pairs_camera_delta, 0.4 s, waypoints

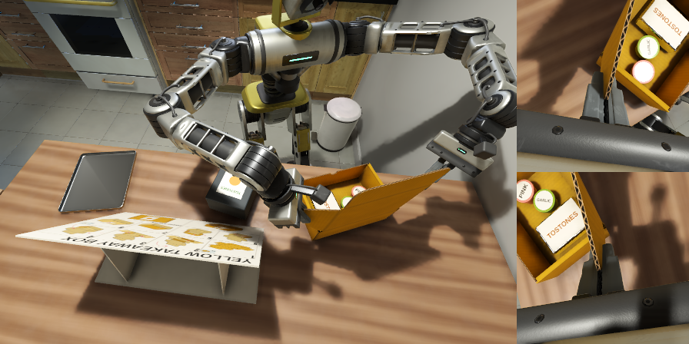R 107 102 528, 51 52 68, -18 84 -51, 2. L 416 28 577, -40 74 54, -68 -63 37, 2. Base. Camera 660, 1 -53 -85

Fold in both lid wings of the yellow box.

R: position x=+14 y=-21 z=+13 rotation rx=-0.3 ry=+14.6 rz=+24.9 grip=-2 | L: position x=-25 y=-12 z=+7 rotation rx=+0.7 ry=-15.0 rz=-24.7 grip=-2 | base forward=+0 left=+0 turn_left=+0.0
